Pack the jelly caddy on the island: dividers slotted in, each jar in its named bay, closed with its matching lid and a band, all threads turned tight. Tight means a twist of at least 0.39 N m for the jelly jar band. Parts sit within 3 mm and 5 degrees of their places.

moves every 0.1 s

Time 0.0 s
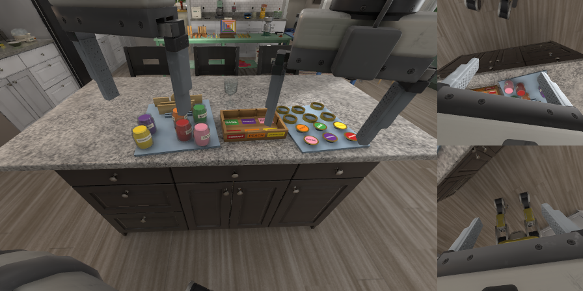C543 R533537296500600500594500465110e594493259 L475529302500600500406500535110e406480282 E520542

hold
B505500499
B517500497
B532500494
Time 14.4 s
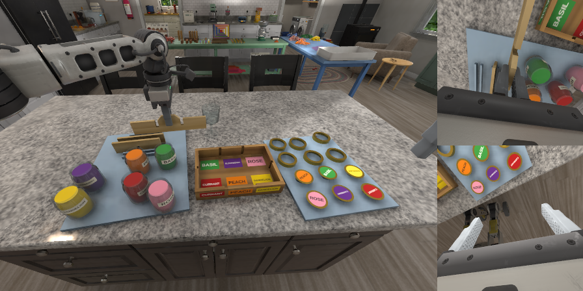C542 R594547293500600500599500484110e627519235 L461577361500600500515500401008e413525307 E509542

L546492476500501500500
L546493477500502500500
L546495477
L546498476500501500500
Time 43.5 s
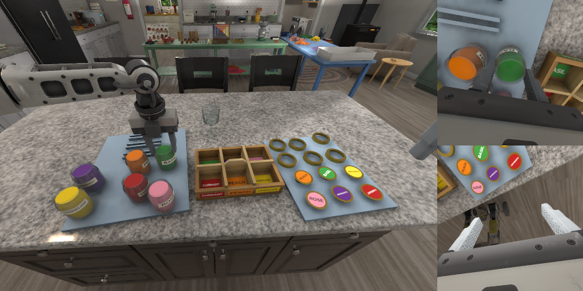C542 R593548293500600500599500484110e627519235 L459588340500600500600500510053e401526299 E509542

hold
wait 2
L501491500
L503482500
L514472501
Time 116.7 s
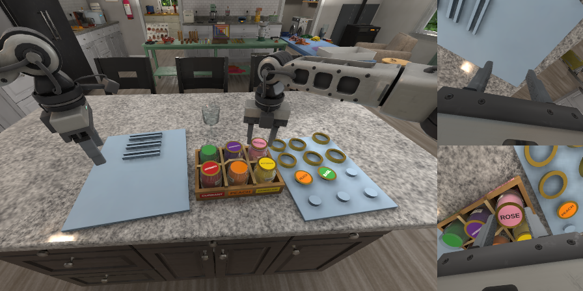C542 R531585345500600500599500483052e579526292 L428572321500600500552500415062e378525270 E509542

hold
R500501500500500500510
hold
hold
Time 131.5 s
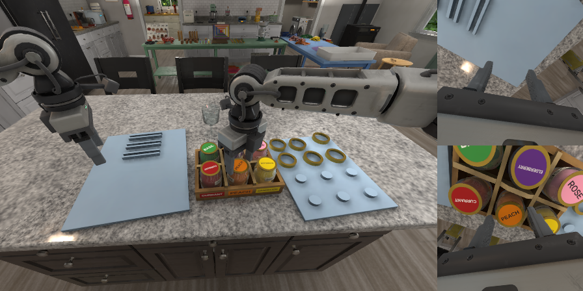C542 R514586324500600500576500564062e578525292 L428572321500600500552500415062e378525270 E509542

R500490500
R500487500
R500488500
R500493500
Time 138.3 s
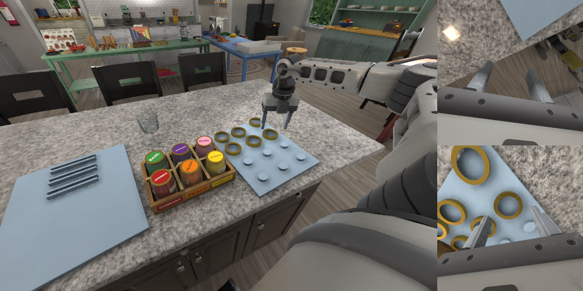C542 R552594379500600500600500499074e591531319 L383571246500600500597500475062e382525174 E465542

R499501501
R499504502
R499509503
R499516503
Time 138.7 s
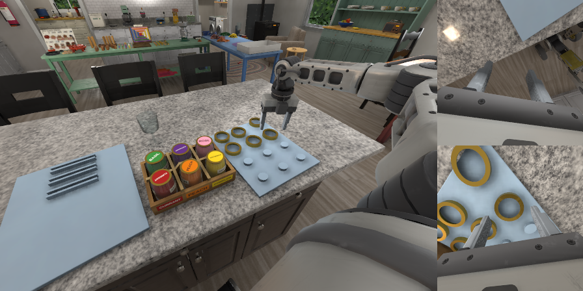C542 R552596380500600500600500500074e591532320 L383571246500600500597500475062e382525174 E465542

R499520502
R499518501
R500512500
R500506500
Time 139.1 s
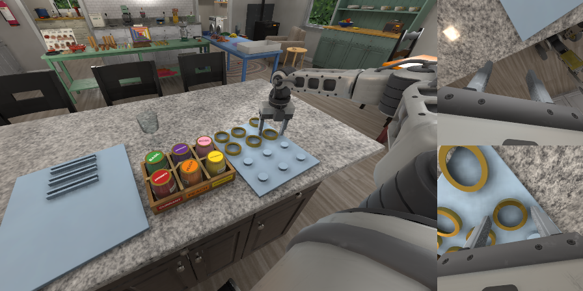C542 R552603380501600500600499500074e589533321 L383571246500600500597500475062e382525174 E465542

hold
R500500500
R500500500500500501472
hold
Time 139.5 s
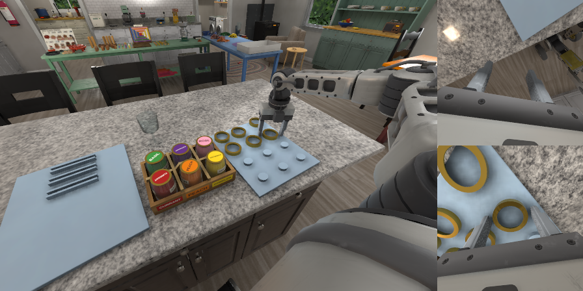C542 R552604381500600500600500500074e589533321 L383571246500600500597500475062e382525174 E465542

hold
hold
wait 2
L501500501
L504501505501502499500
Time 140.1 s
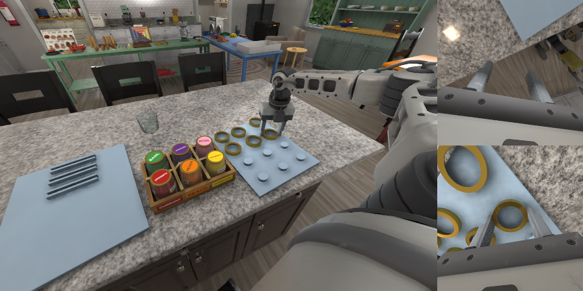C542 R552604381500600500600500500059e589533321 L384571246500600500597500474062e382525174 E465542

L510503512503506496500
L517505520506510493500
L525507528509513491500
L533507535511516489500
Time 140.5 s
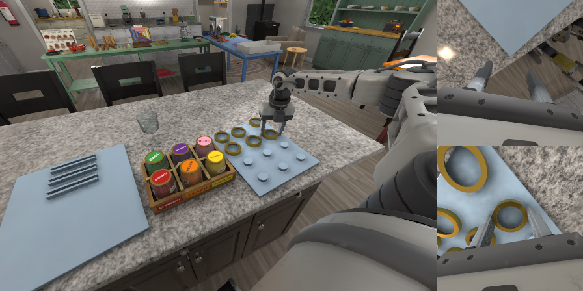C542 R552604381500600500600500500059e589533321 L393574256512599509591493459062e381524178 E465542

L542507541514518486500
L550505545517519484500e495499524
L556502547519519482500e495501527
L561499548521518481500e496503531
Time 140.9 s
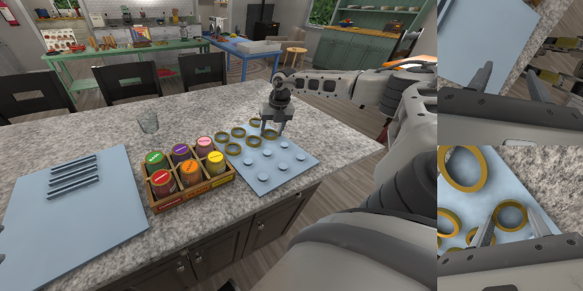C542 R552604381500600500600500500059e589533321 L415576275540588525572486432062e379525189 E465542

L564495549523515480500e497507533
L564491548524512479500e498511533
L562487546524508479500e499515532
L556485544523503480500e502517533
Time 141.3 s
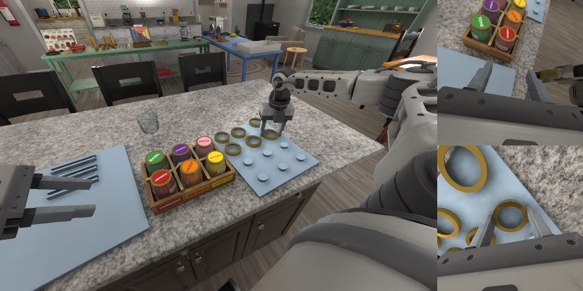C542 R552604381500600500600500500059e589533321 L439573293566564540558492419062e378529204 E465542

L550485542522499481500e504519533
L542487540519496483500e505522530
L534489536516492486500e507522528
L527493532513490488500e508521525
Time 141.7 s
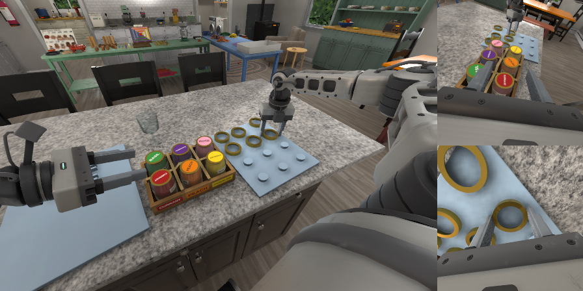C542 R552604381500600500600500500059e589533321 L459566312575529560562500422062e380537217 E465542

L522496528510489490500e509519523
L516500524507489493500e509519519
L511502519505490495500
L508503515503492496500
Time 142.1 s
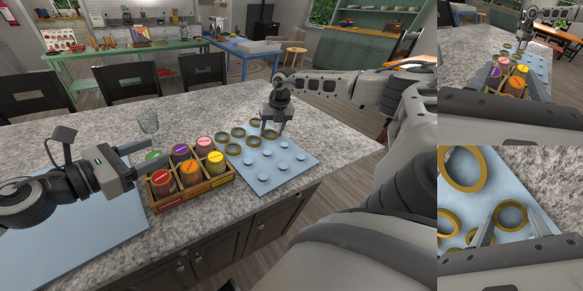C542 R552604381500600500600500500059e589533321 L466567322567516573573500432062e384545226 E465542

L506504510502494498500
L504503506501496499500e504506506
Le501504501
hold
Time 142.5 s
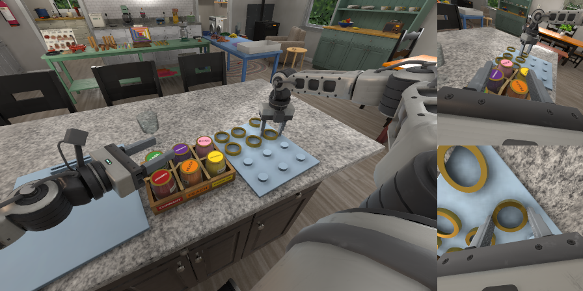C542 R552604381500600500600500500059e589533321 L467568324564514576577500436062e386547228 E465542

L500500500
hold
L500500500500500500519
R500495500 L501501502
R499488499500499500500 L503503504
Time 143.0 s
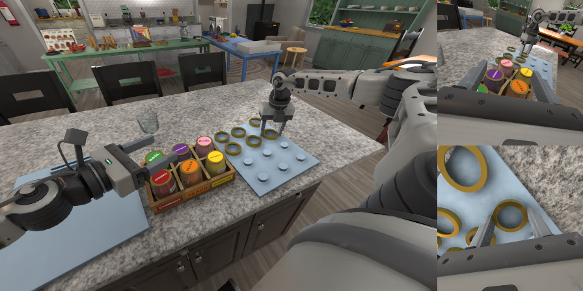C542 R552603381500600500600500500059e590533321 L467568324564514576577500436081e386548228 E465542

R492481496500496500500 L507507508
R482479491500492499500 L510510512
R472480486500487499500e495493503 L510510512
R464483482499484500500e493491504 L507508509
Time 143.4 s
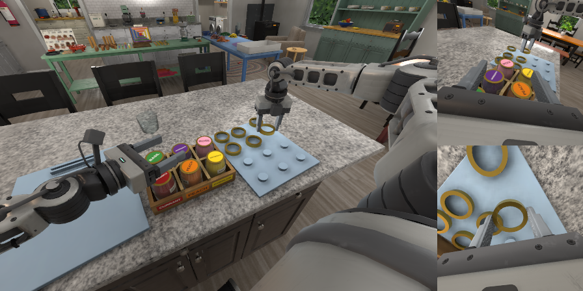C542 R546596378500600501600500508059e589531321 L471571328564514576577500436081e389551233 E465542

R460485480499482500500 L503505504
R459486480500481500500 L501502501
R460486480500482500500
R460486480500482501500
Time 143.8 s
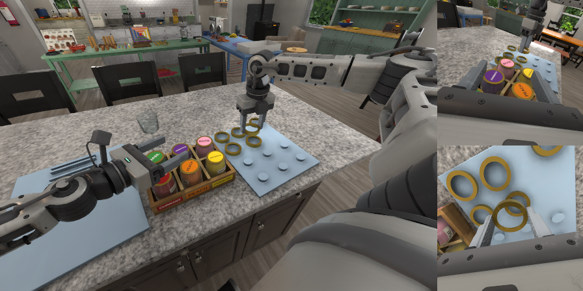C542 R527588368500600501593499538059e584529324 L472573330564514576577500436081e390553234 E465542

R459486480499482500500
R459487480499482500500
R459489479500482500500
R459491479500482501500e473491511
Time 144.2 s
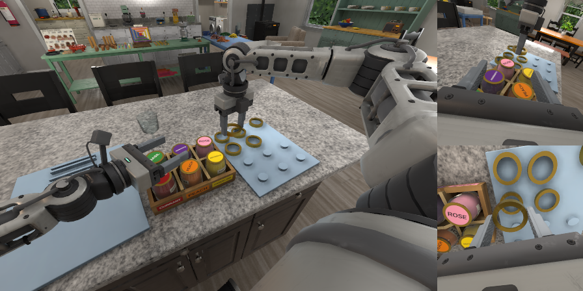C542 R509583360501600500579499561059e575527329 L472573330564514576577500436081e390552234 E465542

R458493480500482501500
R459495480500482500500
R466498483500485500500
R476499488500489500500
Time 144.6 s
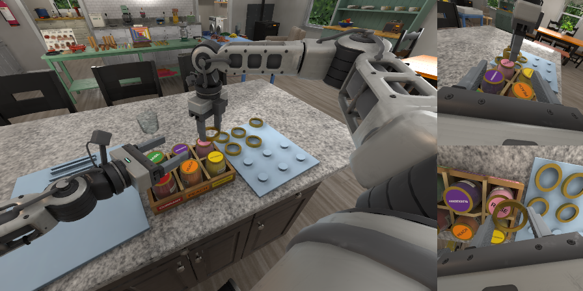C542 R492581351500600500560499580059e562524334 L472573330564514576577500436081e390552234 E465542

R487500493500494500500
hold
R499500500
hold
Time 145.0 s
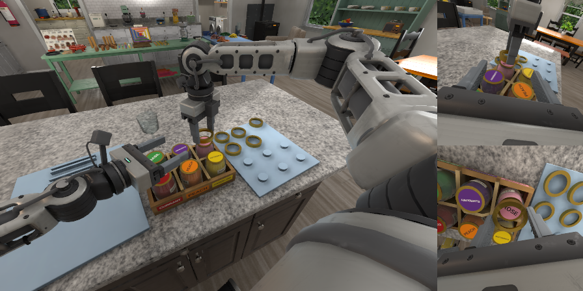C542 R489581350500600500556499583059e559524334 L472573330564514576577500436081e390553234 E465542

hold
R500503500
R500508501
R500512501
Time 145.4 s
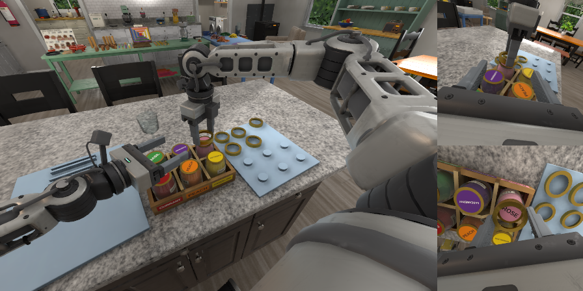C542 R489583350501600500556499583059e559524334 L472573330564514576577500436081e390553234 E465542

R500512501
R500510500
R500508500
R500505500
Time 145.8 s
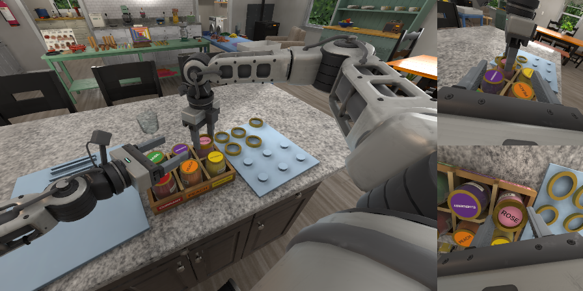C542 R489587350500600500556500583059e559526335 L472573330564514576577500436081e390553234 E465542

hold
R500503500500500500500
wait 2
R500503500500505500500
R500503500500512500500
